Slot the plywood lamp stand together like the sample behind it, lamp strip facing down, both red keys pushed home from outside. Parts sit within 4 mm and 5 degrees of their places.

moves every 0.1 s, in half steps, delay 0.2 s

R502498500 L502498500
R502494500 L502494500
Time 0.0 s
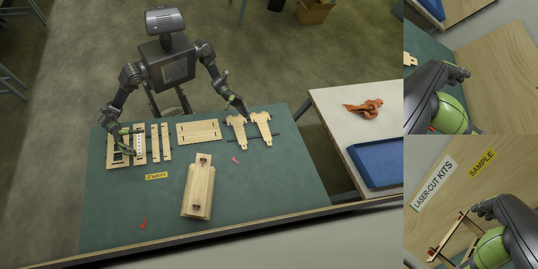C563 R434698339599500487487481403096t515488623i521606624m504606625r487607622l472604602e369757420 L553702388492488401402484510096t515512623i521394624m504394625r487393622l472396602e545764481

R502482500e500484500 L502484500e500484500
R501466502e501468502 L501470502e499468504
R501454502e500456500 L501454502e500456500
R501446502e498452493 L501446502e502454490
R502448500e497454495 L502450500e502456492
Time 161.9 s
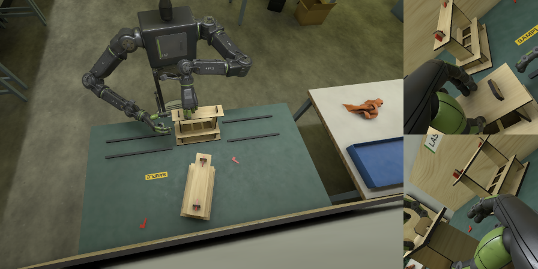C563 R464720379599501516516500401072t515503625i524591625m506591625r490540566l478539559e352712439 L489703385501600500482500598041t515481625i524426625m507426625r490460566l478461560e556668433

L503504503
Lt500499499i500501500
L501506502
L501506502
L501504504
Lt500500501i500499500
Lt500501501
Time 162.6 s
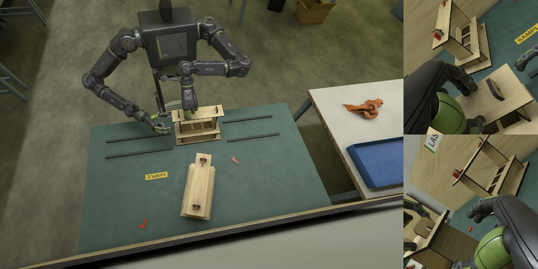C563 R464720378599501516516500401072t515503625i524591625m506591625r490540566l478539559e352712439 L490704385501600500482500598039t515480624i524426625m507426625r490460566l478461560e556669433

L501502502
hold
L501504502
R502498500500500502500
R501500496499502504500 L501500502t500502501
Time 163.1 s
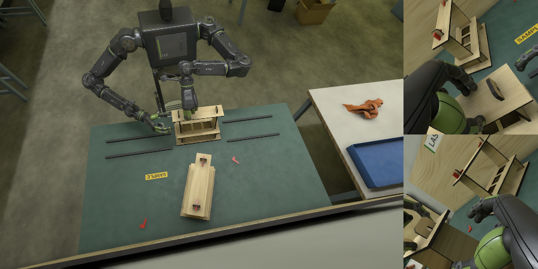C563 R464720379599501516516500401072t515503625i524591625m506591625r490540566l478539559e352712439 L490704385500600500482500598039t515480624i524425625m507426625r490460566l478461560e556669433

R499504489496504507500 L501494502
R494510476495510513500 L501478502t500502500
R491514463491514520500 L501462502498500501500
R487516453489518526500 L507454504497498505500t500499499
R484520448489520528500 L518454503495496511500
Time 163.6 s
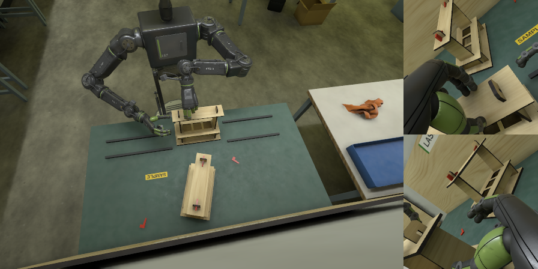C563 R463722374599509511511498401072t515503625i524591625m506591625r490540566l478539559e352711438 L490702384501600500482500598041t515482625i524425625m507426625r490460566l478461560e556668433

R481518446488518530500 L533460500491492518500
R477516445488518530500 L546470499489490526500
R473514445488518532500e499470471 L551478501488490532500
R472516449490518532500e499468471 L553482501485488533500
R467510450490518532500 L554484499483488533500
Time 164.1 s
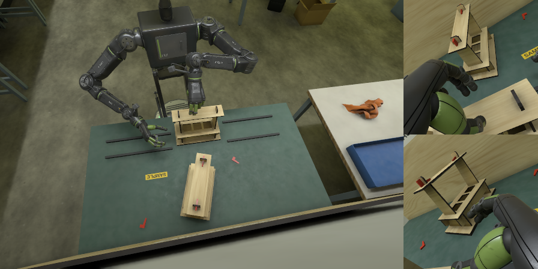C563 R456729357592538491496488401072t515503625i523591625m506591625r490540566l478539559e353706431 L497692384482598491475504597040t515481624i524425625m507426625r490460566l478461560e566669441

R465510452492516533500 L554486499485488535500
R463506458492512533500 L554486499485488535500
R463500466490508532500 L554486499485488533500e547524568
R466488479490500532500 L554486499485488533500
R470480490490492532500 L553486501485488535500
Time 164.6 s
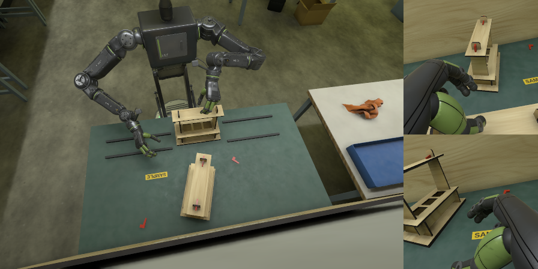C563 R447732345577560477489478403072t515503625i523591625m506591625r490540566l478539559e352699425 L509688383458587476463508593040t515481624i524425625m507426625r490460566l478461560e578676454

R471472501490486532500 L553488501485488535500
R473468508490482532500 L553488501485488533500
R475464510490480530500 L551488501485488533500
R474466512492478531500 L552488499483488533500
R474466512492478531500 L552488499483488533500
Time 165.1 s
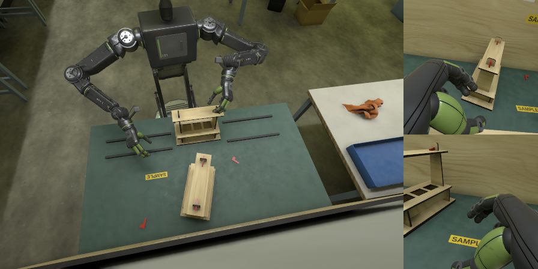C563 R438726343557579478510467406072t515503625i523591625m506591625r490540566l478539559e348683423 L524684382436563457449506586040t515481624i524425625m507426625r490460566l478461560e588684477

R477466511490478530500 L549490500485488533500
R476466512490478532500 L545490501488488532500
R474468512490478532500 L539492500489490528500
R476468512490478530500e489468510 L529494499491492520500
R475468510490478530500 L518496501493494511500
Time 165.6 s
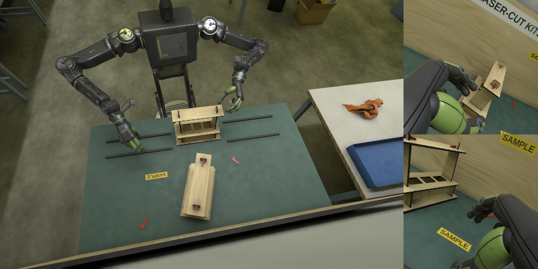C563 R430718346537591480538466414072t515503625i523591625m506591625r490540566l478539559e344672425 L535680380426537443439501579040t515481624i524425625m507426625r490460566l478461560e591687490

R477468509488476530500 L508496502497498505500
R477470509489476528500
R476472506488474524500
R477474502487470519500
R479476501487468517500
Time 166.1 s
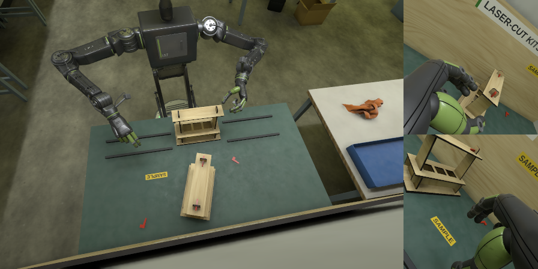C563 R424711348519595477561470426072t515503625i523591625m506591625r490540566l478539559e343667427 L538680380426531441437500578040t515481624i524425625m507426625r490460566l478461560e591687492

R480476499485468517500
R480478499486468515500
R480478499486466515500
R480478499486466515500
R478478498486466515500
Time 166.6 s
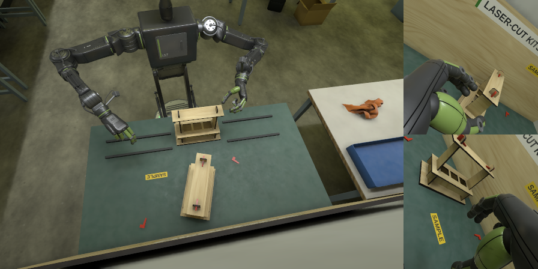C563 R418705347512594469583473451072t515503625i523591625m506591625r490540566l478539559e342666429 L538680380426531441437500578040t515481624i524425625m507426625r490460566l478461560e591687492

R477478500487468517500
R480478499487468517500
R480476499486466515500
R480478499486466515500
R478478498486468515500
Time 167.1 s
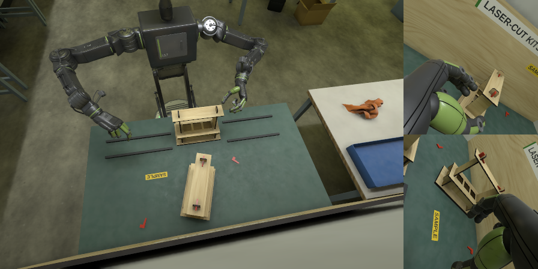C563 R411699346510591460597483485072t515503625i523591625m506591625r490540566l478539559e342666428 L538680380426531441437500578040t515481624i524425625m507426625r490460566l478461560e591687492

R478478498488468515500
R480476499488468515500
R480478499486468515500
R478478498486468515500
R477478500488466515500e512486485
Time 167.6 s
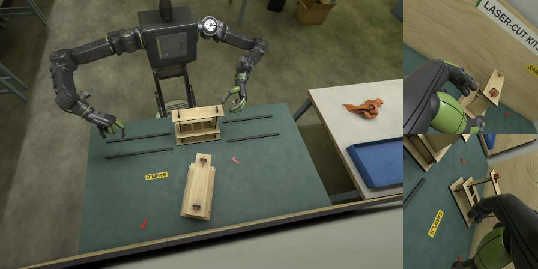C563 R406693344511587452599497517072t515503625i523591625m506591625r490540566l478539559e344665426 L538680380426531441437500578040t515481624i524425625m507426625r490460566l478461560e591687492

R480476499488466515500
R478476498486468515500
R482480499488472513500
R484482500491476512500
R487486501493482511500
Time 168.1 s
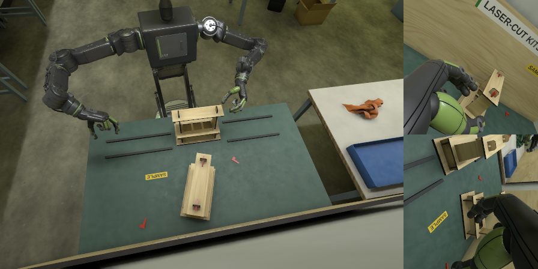C563 R400688344515583446589513544072t515503625i523591625m506591625r490540566l478539559e346662423 L538680380426531441437500578040t515481624i524425625m507426625r490460566l478461560e591688492

R492492500494488507500
R498496501
R500496502
hold
hold
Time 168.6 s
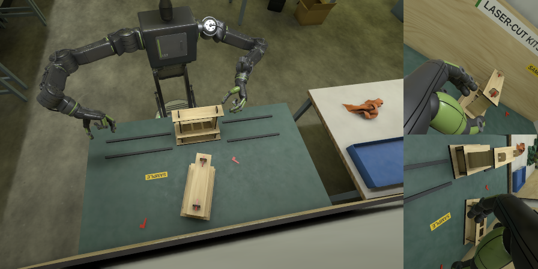C563 R398686343517581444583519552072t515503625i523591625m506591625r490540566l478539559e347661421 L538680380426531441437500578040t515481624i524425625m507426625r490460566l478461560e591688492

hold
Rt500498500i499502501m500494499
Rt500494500i496507500m499477491
Rt500489499i494512499m499458470
Rt500487499i493512498m500462456
Rm501479465
Rm501494482
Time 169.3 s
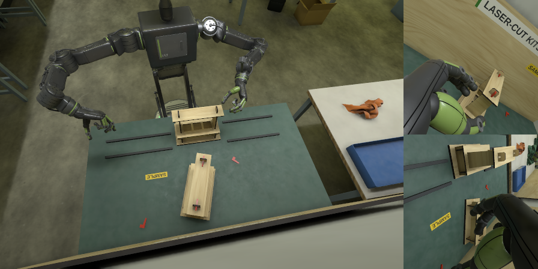C563 R398686343516581444583519552068t515495624i519601625m505555605r490540566l478539559e347661421 L538680380426531441437500578040t515481624i524425625m507426625r490460566l478461560e591688492

Rm500498493
Rm500500495
hold
Lt500504501i499496501m499504498
Lt500513502i497485502m499517487
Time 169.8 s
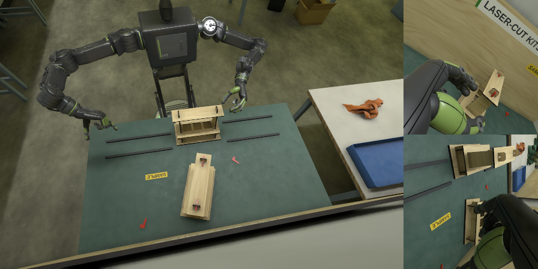C563 R398686343516581444583519552071t515488623i515606624m506543575r490540566l478539559e347661421 L538680380426531441437500578040t515481624i524425625m507426625r490460566l478461560e591688492

Lt500523501i495476500m499529467
Lt500526498i494475497m500524459
Lt500518497i494484496m501511466
Lm501502485
Lm501501494
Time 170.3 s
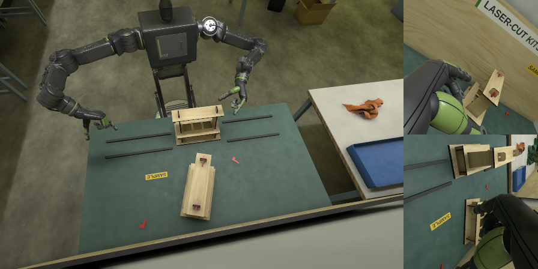C563 R398686343516581444583519552072t515488623i515606624m506544574r490540566l478539559e347661421 L538680380426531441437500578065t515506625i518398625m505456587r490460566l478461560e591688492

Lm500500497
Lt500501500m500500497
Li500497499 B502504503
B507512508
B512521514
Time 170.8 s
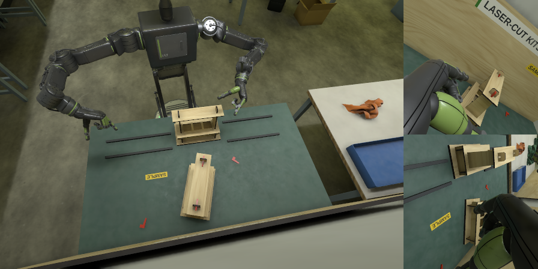C563 R398686343517581444583519552072t515488623i515606624m506544574r490540566l478539559e347661421 L538680380426531441437500578071t515512623i515397625m506456575r490460566l478461560e591688492

B516530519
B519538524
B523544529
B526550533
B528555536
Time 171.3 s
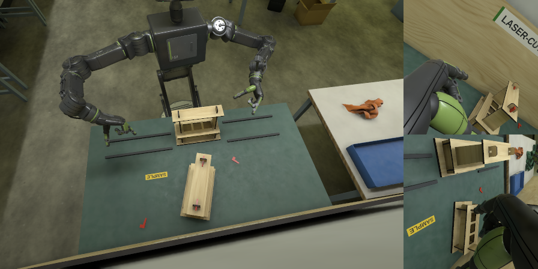C563 R425686336520581445580519557072t515488623i515606624m506544574r490540566l478539559e366661412 L562680382430531436432500574072t515512623i515395624m506457575r490460566l478461560e605687497

B529558538
B530561540
B531562541
B532562541
B531561540
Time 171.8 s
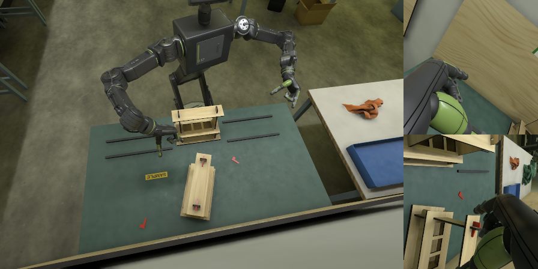C563 R481686328528581449571519568072t515488623i515606624m506544574r490540566l478539559e410661395 L610680393440531427423500564072t515512623i515395624m506457575r490460566l478461560e636687512

B529558538
B527554535
B525549532
B522543528
B519535523
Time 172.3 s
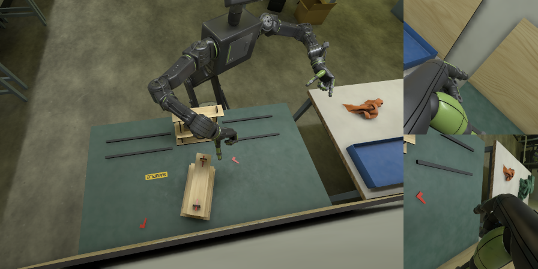C563 R540686328534581453560519577072t515488623i515606624m506544574r490540566l478539559e460661384 L658680410450531419415500552072t515512623i515395624m506457575r490460566l478461560e667687532

B515527518
B510519513
B506511507
hold
hold
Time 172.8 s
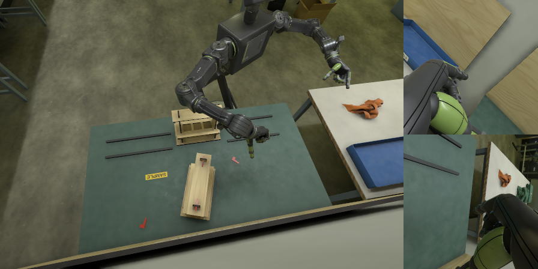C563 R569686331538581455555519581072t515488623i515606624m506544574r490540566l478539559e489661381 L681680422456531416411500546072t515512623i515395624m506456575r490460566l478461560e683687545

hold
hold
hold
hold
hold
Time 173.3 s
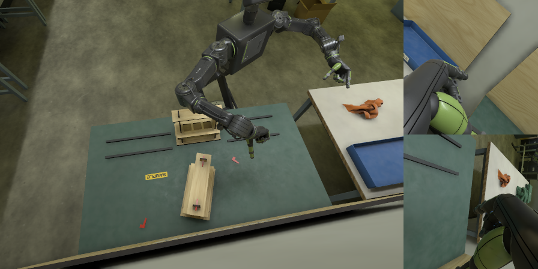C563 R568686330538581456555519582072t515488623i515606624m506544574r490540566l478539559e491661381 L681680421457531415411500546072t515512623i515395624m506457575r490460566l478461560e684688545

hold
hold
hold
R497510503503500503500t500515502i500490502 Lt500485501i500510501
R496526507507500506500t500517499i500488502 Lt500484501i500512501
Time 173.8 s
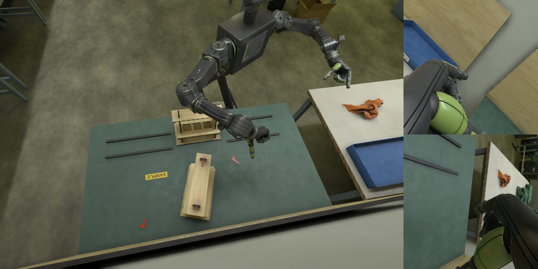C563 R569686331538581456555519582072t515488623i515606624m506544574r490540566l478539559e491661381 L681680421457531415411500546072t515512623i515395624m506456575r490460566l478461560e684688546

R491550512512500511500t500514497i500487501 Lt500486501i500513501
R486570515517500515500t500509491i500489493 Lt500488500i500513500
R483588518520500518500t501511484i500489488 Lt500487500i500513500
R482598520522500520500t501511486i501489483 Lt500488500i500511500
R482604520524500521500t501512491i501490488 Lt500489500i500512500
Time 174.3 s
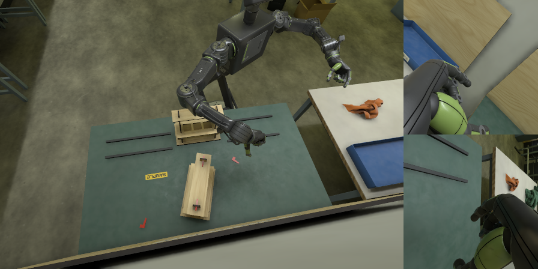C563 R566699333530588464553515583041t515508618i515586622m506544574r490540566l478539559e491664381 L681680421457531415411500546042t515492625i515414625m506456575r490460566l478461560e684688545

R483602518524502521500t500503497i501491494e524520488 Lt500491500i500512500
R480602520523502522500t500505499i500497499e531518485 Lt500491500i500512500
R480602520523500522500i500497500 Lt500491500i500510500
R483602518522500520500i500498500 Lt500492500i500505500
R485598517520500518500t500499500i500497499m500500499 Lt500496500i500504500
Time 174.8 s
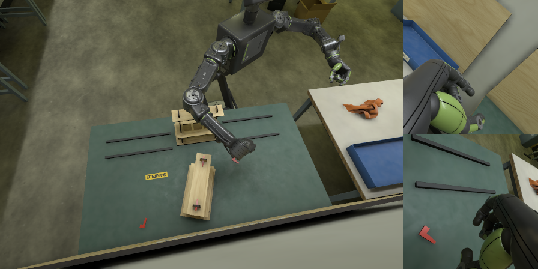C563 R561728338511598485552507585023t516521606i516573608m506544574r490540566l478539559e496669378 L681680421457531415411500546017t515476625i515432626m506457574r490460566l478461560e684688545

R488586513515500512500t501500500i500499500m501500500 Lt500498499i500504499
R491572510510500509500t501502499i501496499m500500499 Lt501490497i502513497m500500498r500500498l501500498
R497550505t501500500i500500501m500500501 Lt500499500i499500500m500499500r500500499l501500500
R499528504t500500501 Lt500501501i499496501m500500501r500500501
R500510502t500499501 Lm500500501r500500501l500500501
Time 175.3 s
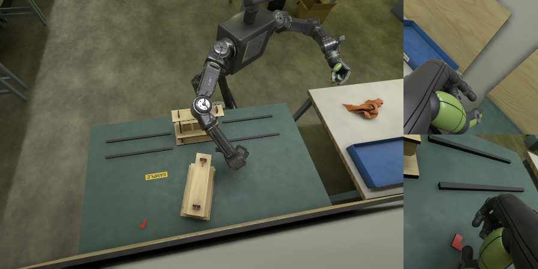C563 R557751342499600500551501586018t517523606i517569607m506544574r490540566l478539559e506679376 L681680421457531415411500546001t515466623i516444624m506456573r490460565l479461559e684687546

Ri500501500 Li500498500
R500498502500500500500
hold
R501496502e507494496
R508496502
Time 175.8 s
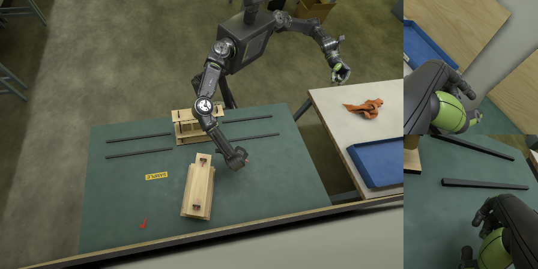C563 R557754342499600500551501586020t517523607i517571608m506544575r490540566l478539559e508681376 L681680421457531415411500546007t515469625i516438625m506456575r490460566l479461560e684687546

R515496504
R529498509
R542496513500502500500
R548496512
R546496512
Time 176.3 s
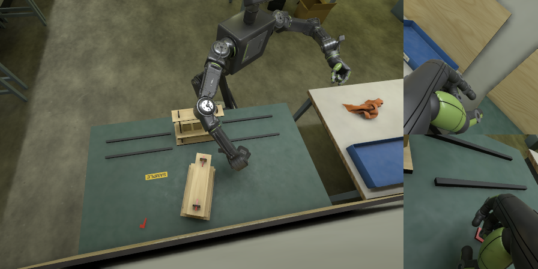C563 R563754343498600500551501586020t517523607i517571608m506544575r490540566l478539559e511681375 L681680421457531415411500546007t515469625i516438625m506456575r490460566l479461560e684687546

R535496509
R521496507
R509498504
hold
hold
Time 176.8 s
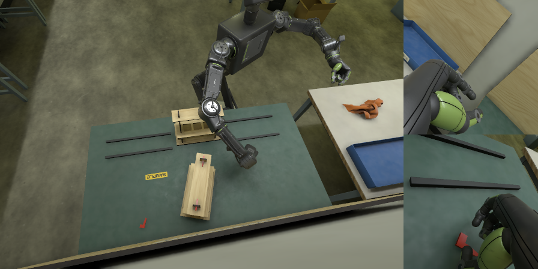C563 R571754345498600500552501586020t517523607i517571608m506544575r490540566l478539559e515681374 L681680421457531415411500546007t515469625i516438625m506456575r490460566l479461560e684687546

hold
hold
hold
R496496499
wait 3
R500504502
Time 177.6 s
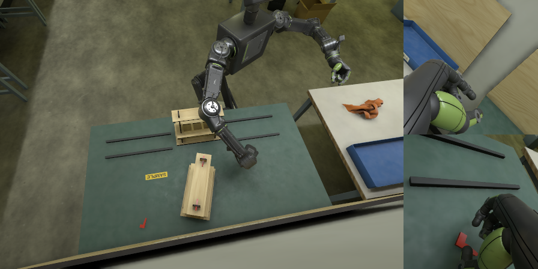C563 R571754345499600500552501585020t517523607i517571608m506544575r490540566l478539559e515682374 L681680421457531415411500546007t515469625i516438625m506456575r490460566l479461560e684687546

R501510502
R501520502500500498500
R501524502
R500526502
R501522502
